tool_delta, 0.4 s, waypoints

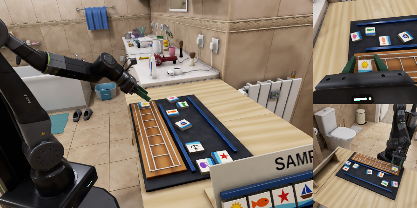R -68 354 785, 68 72 15, 22 0 -98, 56. Base. Camera 430, -3 45 89, 100 6 0

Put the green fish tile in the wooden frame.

R615534606496501504500 B500500500
